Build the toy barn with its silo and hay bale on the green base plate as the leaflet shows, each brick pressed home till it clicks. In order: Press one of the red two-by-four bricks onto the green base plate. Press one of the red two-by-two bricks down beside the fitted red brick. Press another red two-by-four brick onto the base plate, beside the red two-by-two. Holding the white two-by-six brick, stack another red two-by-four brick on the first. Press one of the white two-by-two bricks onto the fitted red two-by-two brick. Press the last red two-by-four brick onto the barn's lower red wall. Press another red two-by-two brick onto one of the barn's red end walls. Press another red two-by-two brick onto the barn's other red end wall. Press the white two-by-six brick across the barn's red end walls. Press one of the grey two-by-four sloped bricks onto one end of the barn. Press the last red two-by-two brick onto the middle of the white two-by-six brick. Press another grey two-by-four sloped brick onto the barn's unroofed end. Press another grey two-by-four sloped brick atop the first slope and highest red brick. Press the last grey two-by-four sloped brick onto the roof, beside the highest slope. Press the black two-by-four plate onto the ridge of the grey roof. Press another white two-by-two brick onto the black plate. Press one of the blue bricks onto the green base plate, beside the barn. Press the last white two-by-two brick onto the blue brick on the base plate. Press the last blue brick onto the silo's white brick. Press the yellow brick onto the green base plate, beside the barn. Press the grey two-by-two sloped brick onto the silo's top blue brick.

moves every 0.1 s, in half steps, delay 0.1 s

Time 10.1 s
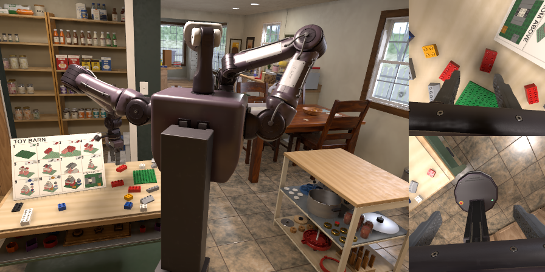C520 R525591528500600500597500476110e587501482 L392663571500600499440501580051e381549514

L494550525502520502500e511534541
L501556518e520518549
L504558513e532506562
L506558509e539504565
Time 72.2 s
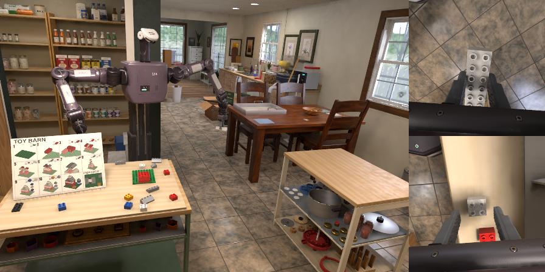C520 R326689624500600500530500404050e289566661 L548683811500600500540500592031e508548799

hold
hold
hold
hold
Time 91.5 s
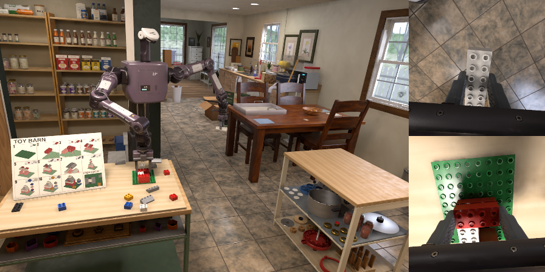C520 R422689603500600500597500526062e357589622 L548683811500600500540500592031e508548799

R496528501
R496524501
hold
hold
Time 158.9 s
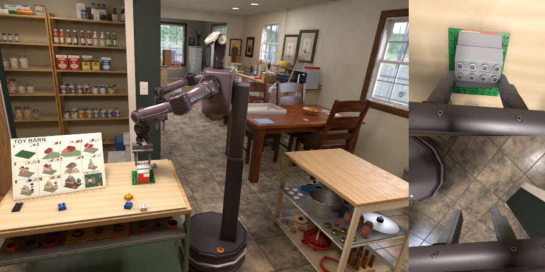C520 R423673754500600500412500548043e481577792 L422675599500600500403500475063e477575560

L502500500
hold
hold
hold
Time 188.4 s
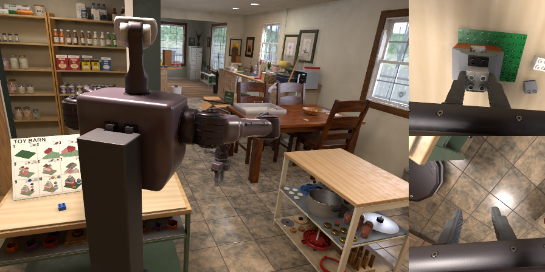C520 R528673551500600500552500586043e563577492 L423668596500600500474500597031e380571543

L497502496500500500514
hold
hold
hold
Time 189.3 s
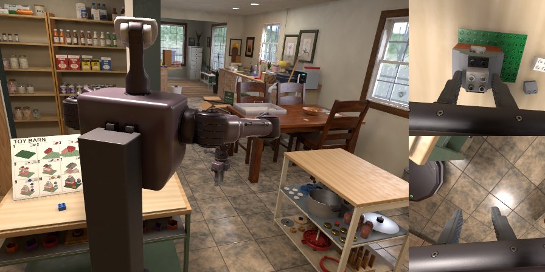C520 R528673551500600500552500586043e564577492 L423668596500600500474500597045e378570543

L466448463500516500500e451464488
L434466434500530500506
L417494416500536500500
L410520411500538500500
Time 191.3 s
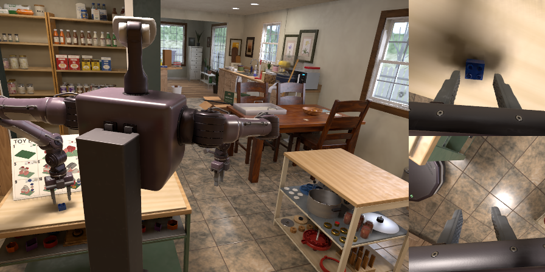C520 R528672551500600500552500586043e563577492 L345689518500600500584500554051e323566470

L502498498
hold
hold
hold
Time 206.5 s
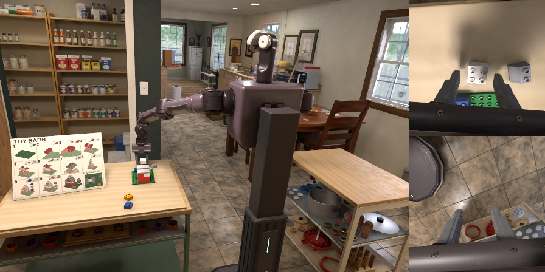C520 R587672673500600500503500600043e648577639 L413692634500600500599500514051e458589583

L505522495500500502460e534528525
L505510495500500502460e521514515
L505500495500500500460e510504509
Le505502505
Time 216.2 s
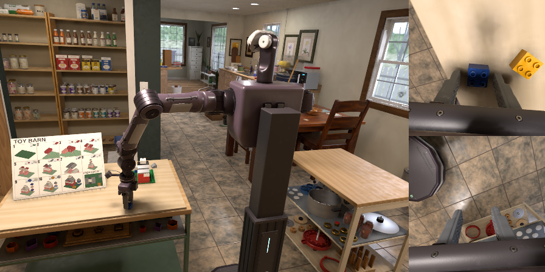C520 R587673673500600500503500600043e647577639 L420695527500600500511500599051e451563498

L504502499500500500460
hold
L504496497502500502460
L502498498502500502466
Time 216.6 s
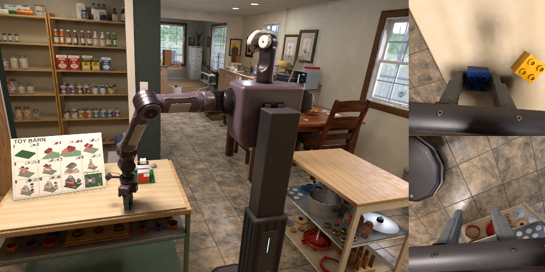C520 R587673673500600500503500600043e647577639 L420696527500600500511500599031e451563498

L502494500500500500500
L502472500
L502444502
L501418518500498500500
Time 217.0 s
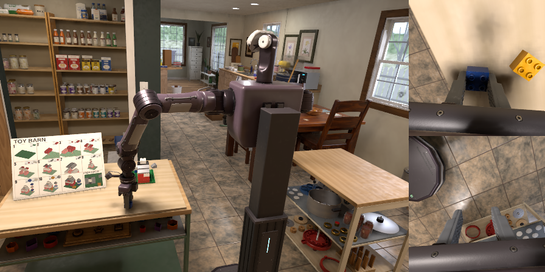C520 R587673674500600500503500600043e647577639 L420692527500600500511500599031e453560494

L499404543500494500500
L494418574500492500500e500498500
L490440599498488500500e476518528
L487460616498486498500e458526554
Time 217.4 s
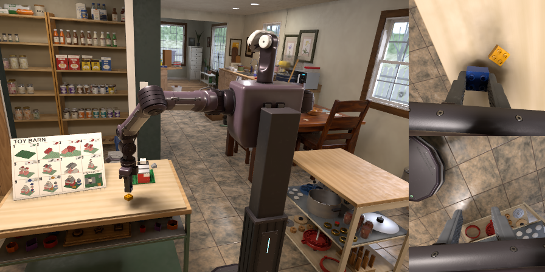C520 R588672673500600500503500600043e647577639 L419674539499600501506500600031e454559494

R500500500 L487472620500486498500e454528566
L487476620500486500500
L491476617500486502500
L491474619500486502500
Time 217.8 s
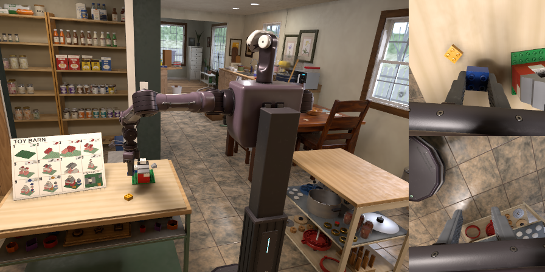C520 R587673674500600500503500600043e647577639 L415668566500600500494500600031e445565509

L491474619500486500500
L489476619500486500500
L487480618500486502500
L489494617500488502500
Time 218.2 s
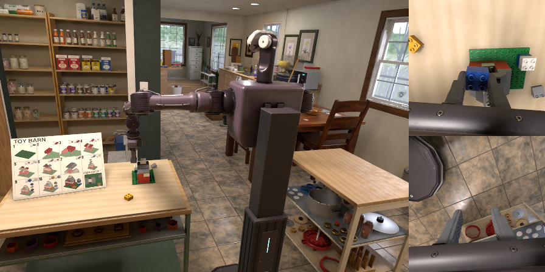C520 R587673674500600500503500600043e647577639 L412663593500600500483500599031e439569532

L492516611500488500500e504518625
L494554584500490500500
L495580554502494502500
L499578520
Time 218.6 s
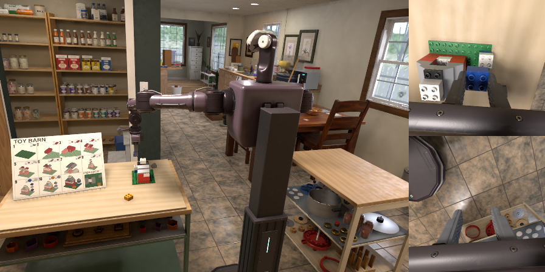C520 R587673674500600500503500600043e647577639 L410670615501600499475501597031e441575555

L500556502
L501530494
hold
hold
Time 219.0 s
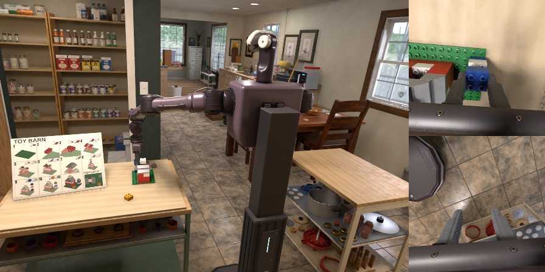C520 R587672673500600500503500600043e647577639 L409681617500600500475500597031e442579558

hold
hold
hold
L504504499
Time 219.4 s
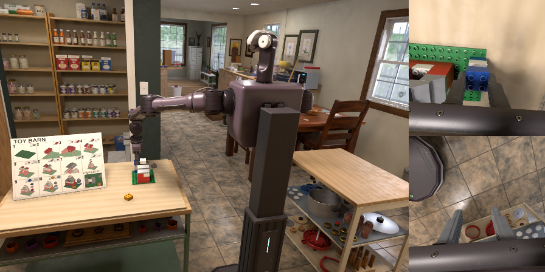C520 R587673674500600500503500600043e647577639 L409681617500600500475500597031e442579558

L504508499
L504508499
L504504497
L504502497
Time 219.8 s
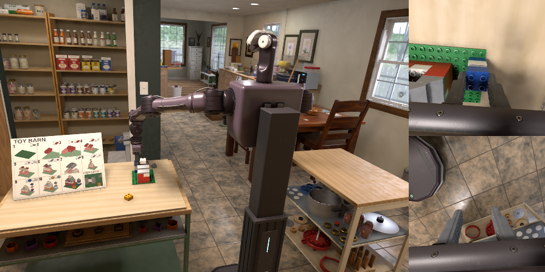C520 R587673673500600500503500600043e647577639 L409683617500600500475500597031e443580559

L503502495
L504502497
L502504498
L502508498
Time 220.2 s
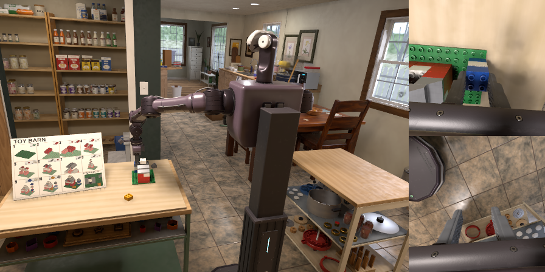C520 R587673673500600500503500600043e647577639 L409684617500600500475500597031e443580559

L502514498
L502518498
L502518498
hold
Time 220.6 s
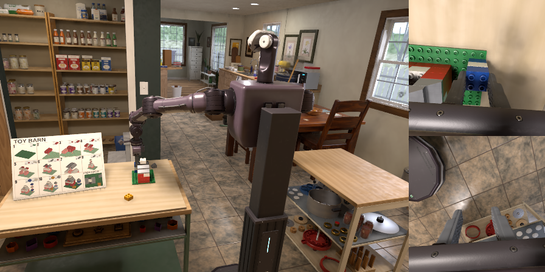C520 R588673673500600500503500600043e647577639 L409685617500600500475500597031e444581560

hold
L502508498
L502500498500500500514
hold
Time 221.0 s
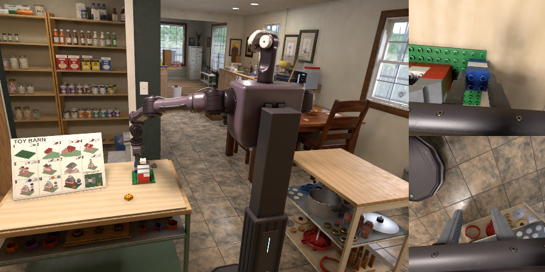C520 R587673673500600500503500600043e647577639 L409685617500600500475500597031e443581560

hold
L504498497
L504498497
hold
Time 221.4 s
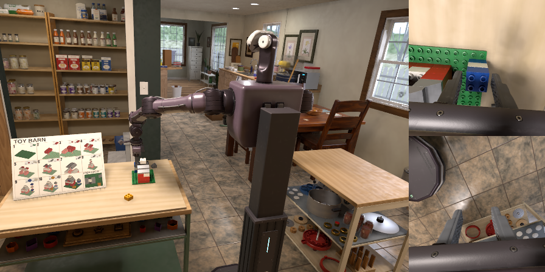C520 R587673674500600500503500600043e647577639 L409685617500600500475500597045e443581559

L504492497
L504472497
L504448497500500500506
L504420487500504500500
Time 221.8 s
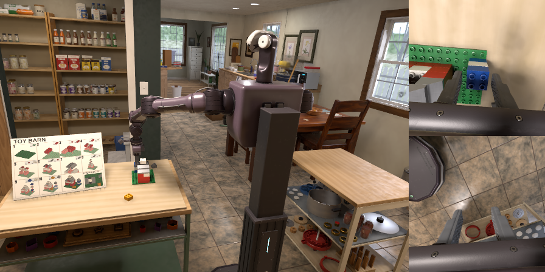C520 R587673674500600500503500600043e647577639 L409681617500600500475500597045e442578557

L506404473500510500500
L508418438500520500500
L509446409500530500500
L510482391500534500500
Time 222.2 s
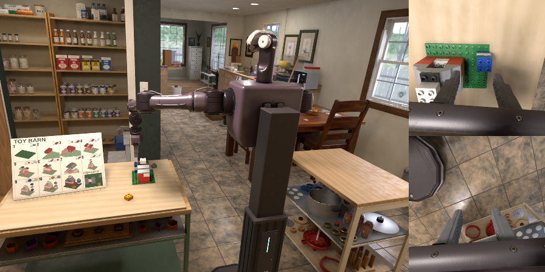C520 R587673674500600500503500600043e647577639 L410664608499600500486500599051e439571539

L512510387500536500500
L511522385498538498500
L511524385498540498500
L512524387500538500500e521482419
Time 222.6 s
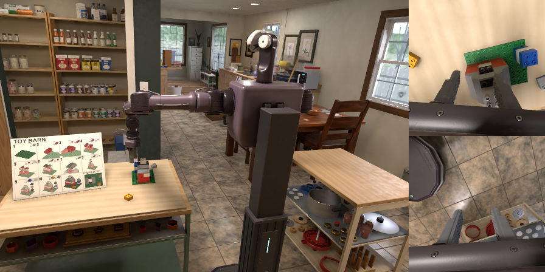C520 R587672673500600500503500600043e647577639 L412666582500600500515500599051e442567518

L512524387500538500500e526484423
L512528387500538500500e527486433
L511538393500536500500
L510558411500530500500
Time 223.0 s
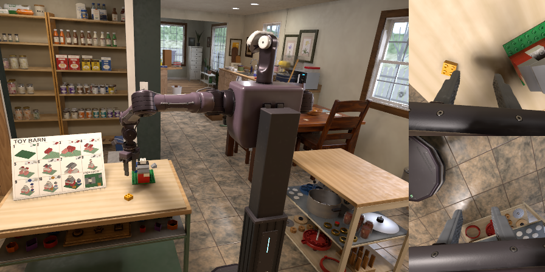C520 R587672673500600500503500600043e647577639 L414672557500600500543500590051e448563503

L507572432500522500500
L504564463500512500500
L504546485
L503524495
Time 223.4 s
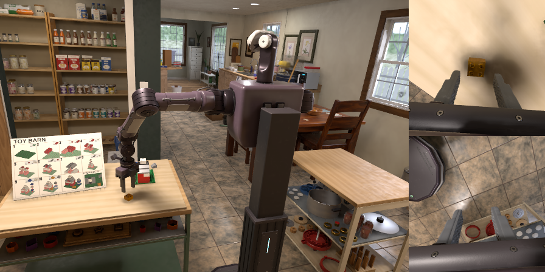C520 R587673673500600500503500600043e647577639 L415687545500600500556500583051e447563505

hold
hold
L502496498502502500500
L502498500
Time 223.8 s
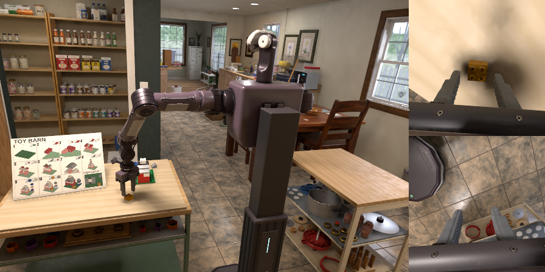C520 R587673673500600500503500600043e647577639 L415689545500600500556500583051e447563505

hold
hold
hold
hold
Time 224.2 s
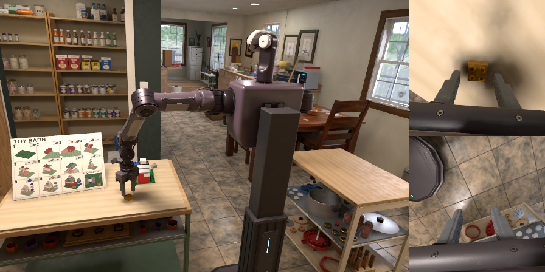C520 R587673674500600500503500600043e647577639 L415689545500600500556500583051e447563505

L502498502
hold
L502498500
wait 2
L502514498
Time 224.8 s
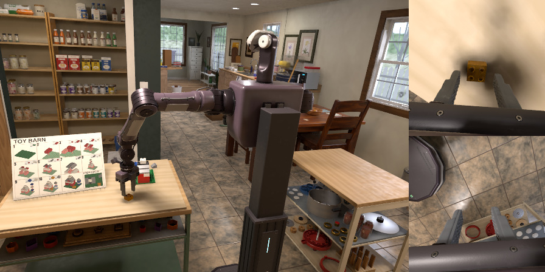C520 R587673674500600500503500600043e647577639 L415689545500600500556500583051e446563506

L502530498
L502530498
L502522498500500502460
L504512497500500502460
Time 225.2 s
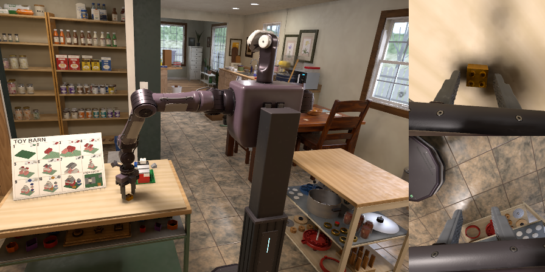C520 R587673674500600500503500600043e647577639 L415695545500600500556500583051e444565510

L504502499500500500460
hold
L502498500500500500465
hold
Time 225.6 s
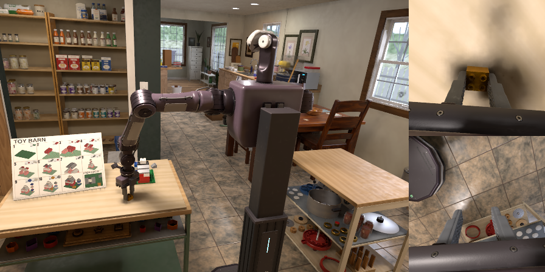C520 R587673673500600500503500600043e647577639 L415696545500600500556500583031e444565511

L502494498
L502470498
L502442500e518488461
L504410497e528482447
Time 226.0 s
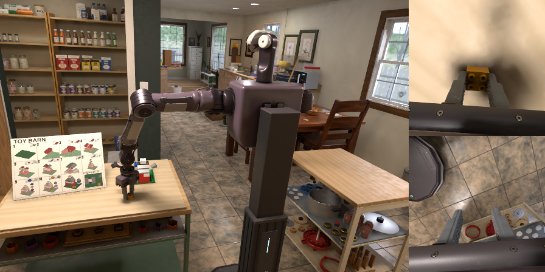C520 R587673674500600500503500600043e647577639 L415692545500600500556500583031e446563506

L504388499e535476440
L505378503500502500500
L507380515498506500500
L511396545498514498500
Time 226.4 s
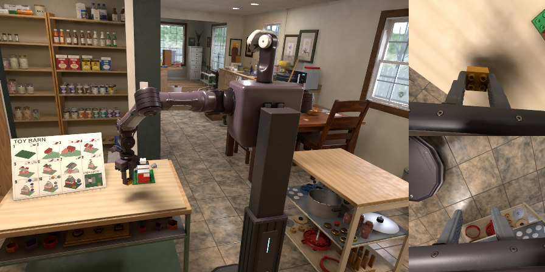C520 R587673673500600500503500600043e647577639 L415667546499600501557500582031e454558494

L517420578500522498500
L521458604500528498500
L525490617500532500500
L528506621500534500500
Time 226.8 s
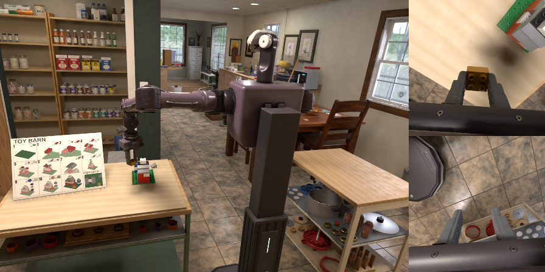C520 R587673673500600500503500600043e647577639 L419653565500600500571500571031e447560504

L528510621500534500500
L528510621500534500500
L530510619500534502500
L527520617500534502500
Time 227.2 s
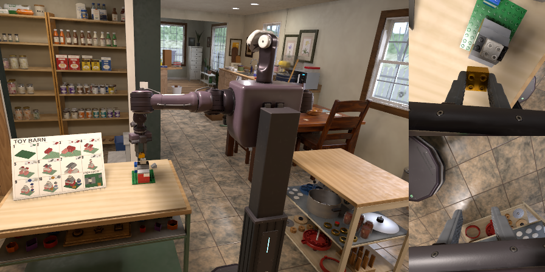C520 R587673674500600500503500600043e647577639 L424656592500600500587500549031e440568526

L524534612502532500500
L521562592502526500500
L517588566500518502500
L510606535500510502500e513538567
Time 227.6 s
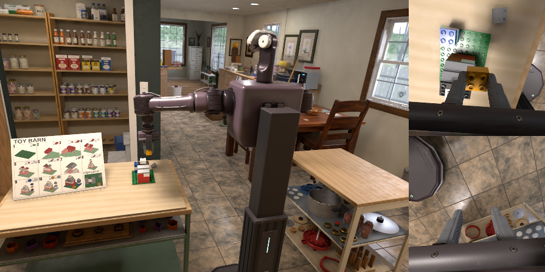C520 R587673674500600500503500600043e647577639 L429667615501600499596500529031e440577548

L504608510502504502500e514540546
L500586498e513538528
L501560494e511530520
L501530494
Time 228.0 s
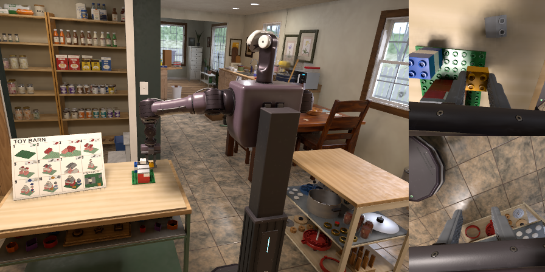C520 R587673674500600500503500600043e647577639 L430688618500600500597500526031e443585554

hold
hold
hold
hold
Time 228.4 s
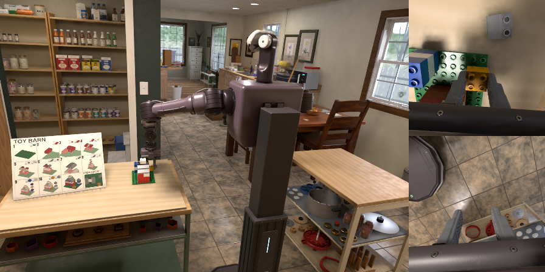C520 R587673674500600500503500600043e647577639 L430691618500600500597500526031e443585554

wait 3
L502502498
L502506498500502500500
L504506497
L504504497
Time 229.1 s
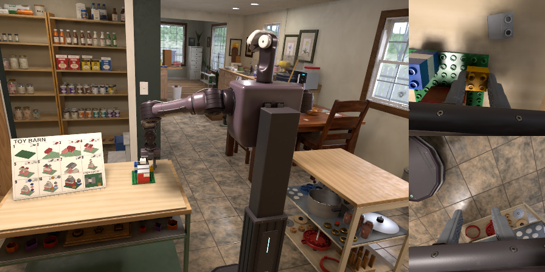C520 R587673674500600500503500600043e647577639 L429692618500600500597500525031e443585554

L502504498
L502504498
L504502499
L504504499
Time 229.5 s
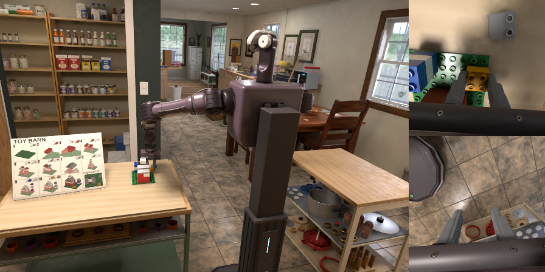C520 R587673673500600500503500600043e647577639 L429693618500600500597500525031e443586555

L502508500
L502514498
L502518498
L502522498
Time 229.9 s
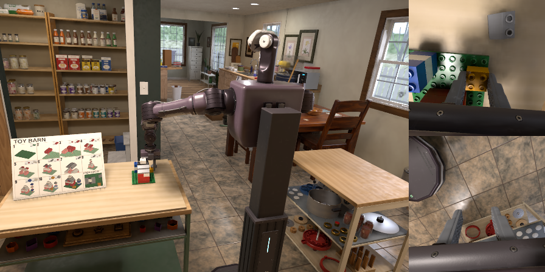C520 R588673673500600500503500600043e647577639 L429693618500600500597500525031e444586556

hold
hold
L502512498
L502502498
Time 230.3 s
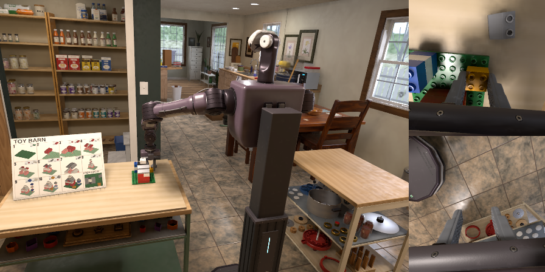C520 R588673673500600500503500600043e647577639 L429693618500600500597500525031e444587556

L504492497
L504482497
L504480497
hold
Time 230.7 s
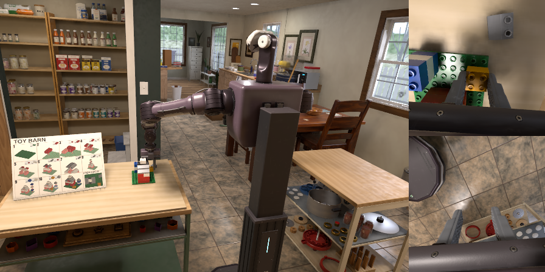C520 R587673674500600500503500600043e647577639 L429691618500600500597500525031e443585554

hold
hold
hold
hold
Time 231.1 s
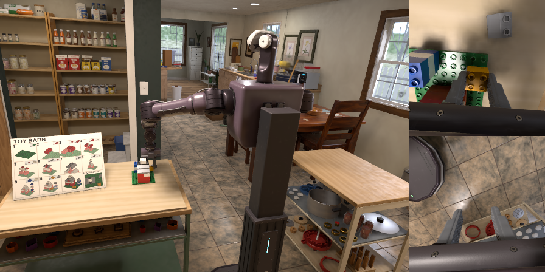C520 R587673674500600500503500600043e647577639 L429691618500600500597500525031e443585554

L502502498500498500500
L504506499
L504508499500498500500
L504506497
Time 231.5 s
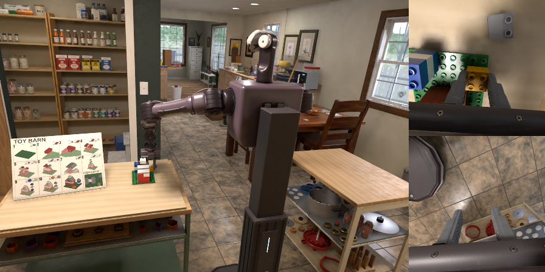C520 R587673673500600500503500600043e647577639 L430692618500600500596500526031e443586555

L502504498
L502502500
L504502499
L504504499
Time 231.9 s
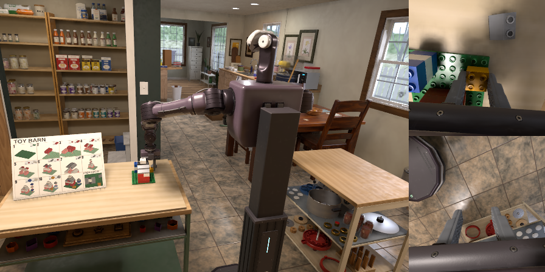C520 R587673673500600500503500600043e647577639 L429694618500600500596500527031e444586555

L504508497
L504514497
L504518497
L504516497
